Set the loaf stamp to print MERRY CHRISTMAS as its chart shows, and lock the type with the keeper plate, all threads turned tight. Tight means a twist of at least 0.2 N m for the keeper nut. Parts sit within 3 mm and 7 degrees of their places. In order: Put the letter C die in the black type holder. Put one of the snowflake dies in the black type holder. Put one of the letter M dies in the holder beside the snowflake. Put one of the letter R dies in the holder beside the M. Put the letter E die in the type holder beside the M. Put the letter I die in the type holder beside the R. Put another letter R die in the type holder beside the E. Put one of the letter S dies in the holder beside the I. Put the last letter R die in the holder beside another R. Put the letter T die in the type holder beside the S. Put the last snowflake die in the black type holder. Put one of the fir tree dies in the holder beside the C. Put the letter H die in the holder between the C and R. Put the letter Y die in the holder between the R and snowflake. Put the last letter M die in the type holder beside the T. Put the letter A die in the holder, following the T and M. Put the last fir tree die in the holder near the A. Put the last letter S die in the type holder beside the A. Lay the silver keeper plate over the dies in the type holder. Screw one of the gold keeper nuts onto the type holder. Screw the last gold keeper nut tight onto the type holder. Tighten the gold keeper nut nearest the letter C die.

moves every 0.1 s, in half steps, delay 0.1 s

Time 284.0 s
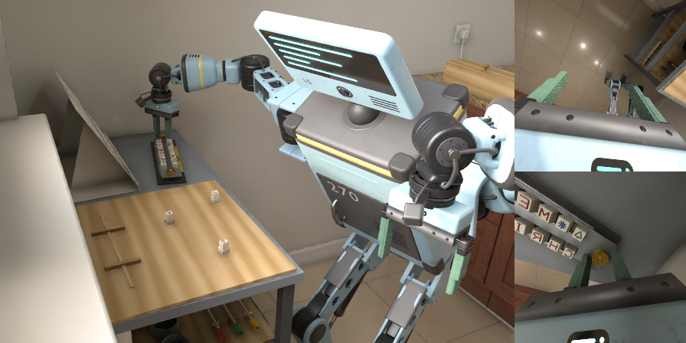C525 R426665664500600500407500536034e503603658 L566616418499600500433499574110e643566426

hold
hold
R501500502500500500466
hold
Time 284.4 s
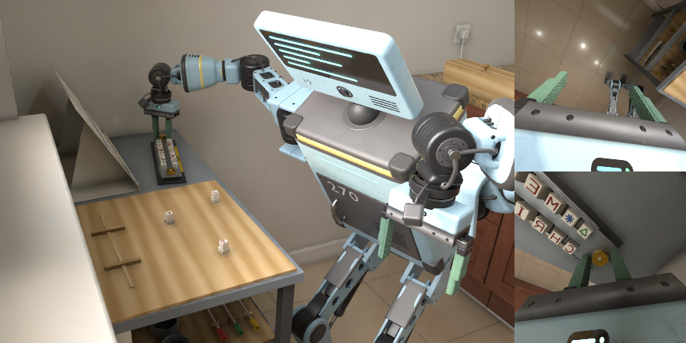C525 R426665663500600500405500532034e503603658 L566616418499600500433499574110e643566426

R500500500
hold
R500500500500506500500
R500500500500534500500
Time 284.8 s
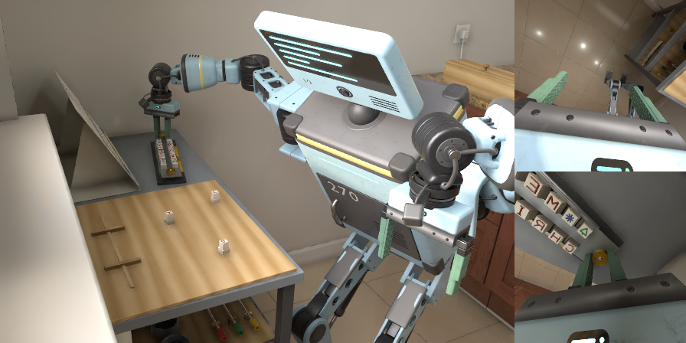C525 R426665663500600500405500532025e503603658 L566616418499600500433499574110e643566426

R500500500500558500500e500500500
R500500500500482500500
hold
hold
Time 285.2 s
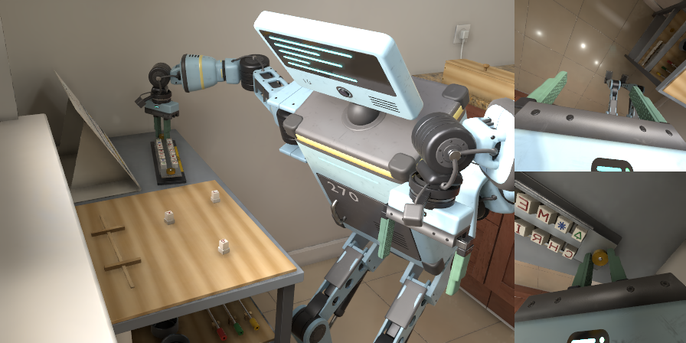C525 R426665663500600500406500535026e503603658 L566616418499600500433499574110e643566426

hold
hold
R500500500500522500500
R500500500500546500500
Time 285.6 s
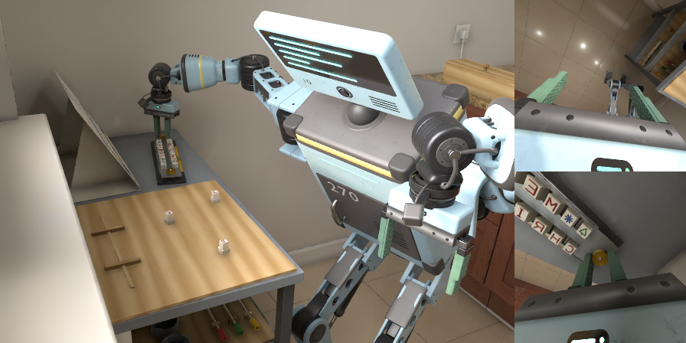C525 R426665663500600500408500540026e503602658 L566616418499600500433499574110e643566426

R500500500500556500500
R500500500500556500500e500500500
R500500500499556498500
R500500500497556499500
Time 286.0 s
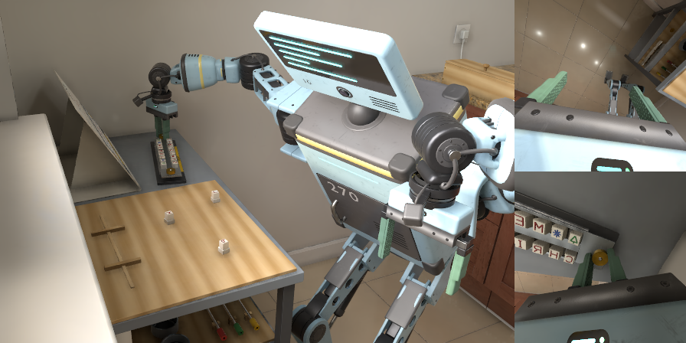C525 R426665663500600500432500573026e502602658 L566616418499600500433500574110e643566426

R500500500498558501500
R500500500500556500510e500498500
R500500500500542500508
R500500500500528500500
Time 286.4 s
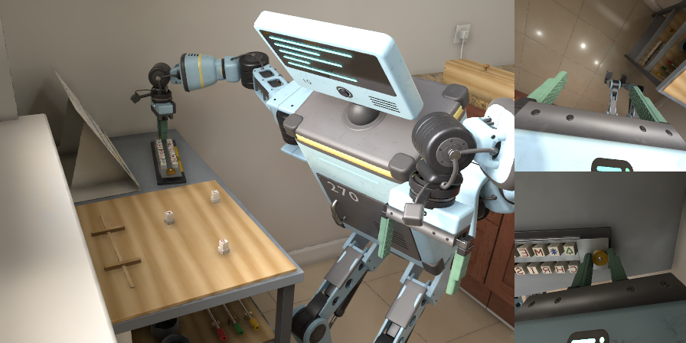C525 R426665663500600500464500593034e503601658 L566616418499600500433499574110e643566426

R502500499500514500500
R500500500
hold
hold
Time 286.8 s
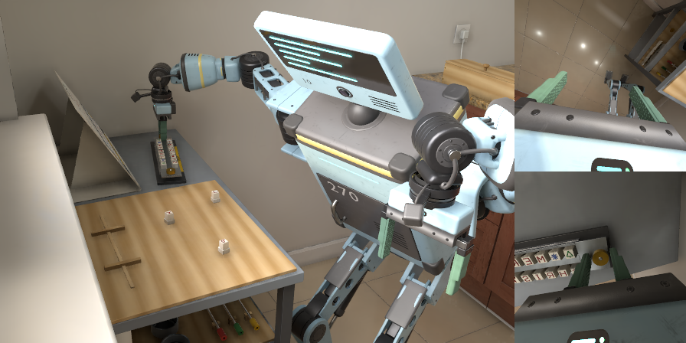C525 R426665664500600500470500595034e503600658 L566616418499600500433499574110e643566426

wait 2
R500478500500500500526
R500452500
R504426507e504486500
R508410516e503484498
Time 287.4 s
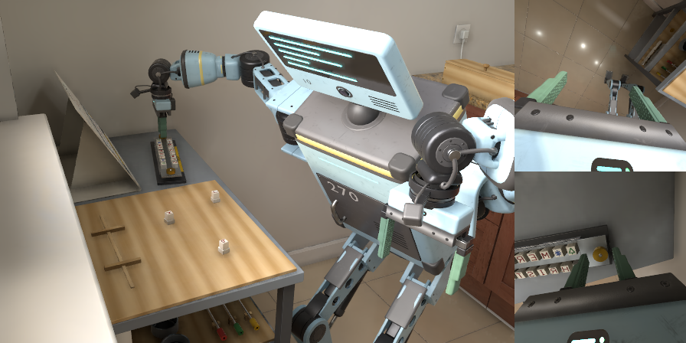C525 R426658664500600500470500595057e503598657 L566616418499600500433499574110e643566426

R511404533e502480496
R517408546e500480496
R519424552
R519442552e496472490
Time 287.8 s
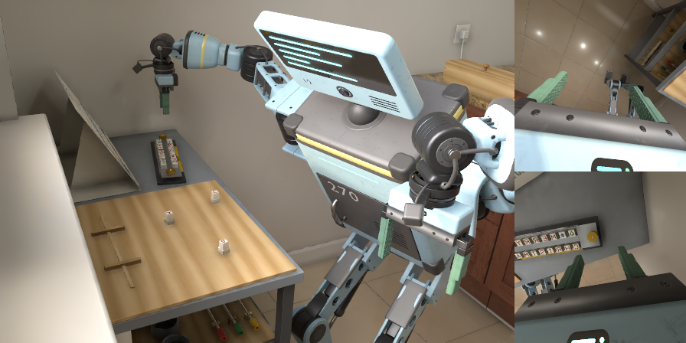C525 R428637671499600500470500595060e504594657 L566616418499600500433499574110e643566426

R515460543e496472490
R510476531e497480492
R505490516
hold
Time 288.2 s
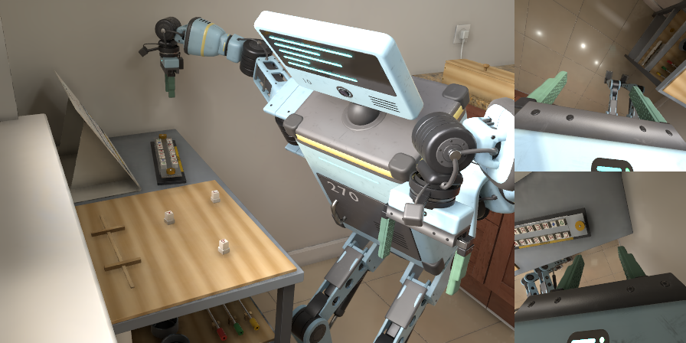C525 R431630680500600500470500595060e503590655 L566616418499600500433499574110e643566426

hold
hold
hold
hold
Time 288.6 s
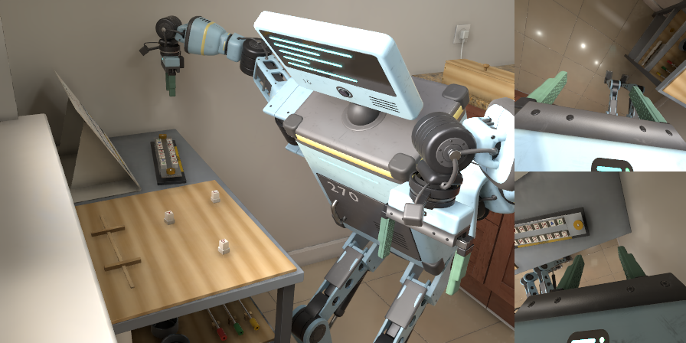C525 R431629680500600500470500595060e503590655 L566616418499600500433499574110e643566426

hold
hold
hold
hold
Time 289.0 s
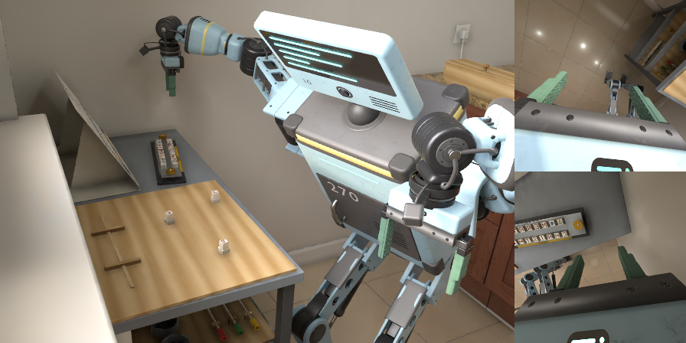C525 R431630680500600500470500595060e503590655 L566616418499600500433499574110e643566426

done
